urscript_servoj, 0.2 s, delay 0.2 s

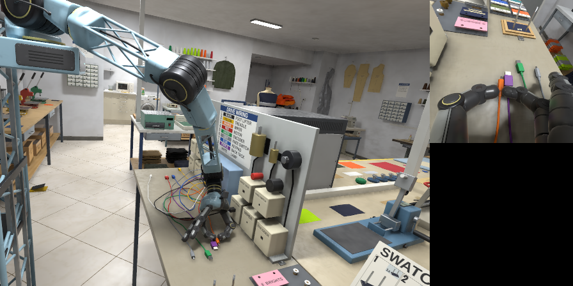R joints 36 105 38 74 65 -84 61, 619 -300 16, -21 -74 -64, -98 13 17, 4, tips 0 -16 159, 30 103 173, 0 11 162, -30 112 167. Torso joints 947. Base. Camera 230 -982 565, 43 87 -24, 90 -41 11
servoj([0.6341, 1.8323, 0.6579, 1.2829, 1.1406, -1.4600, 1.0617])
rq_move(248)
set_thumb([0.000, -0.016, 0.159])
set_index([0.030, 0.103, 0.173])
set_middle([0.000, 0.011, 0.162])
set_ring([-0.030, 0.112, 0.167])
set_torso([0.947])
set_base([0.000, 0.000, 0.0000])

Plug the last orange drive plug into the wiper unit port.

servoj([0.6522, 1.7782, 0.6617, 1.3613, 1.1437, -1.4813, 1.0913])
rq_move(255)
set_thumb([0.000, 0.001, 0.148])
set_index([0.030, 0.101, 0.174])
set_middle([0.000, -0.015, 0.144])
set_ring([-0.030, 0.101, 0.174])
set_base([0.000, 0.000, 0.0004])
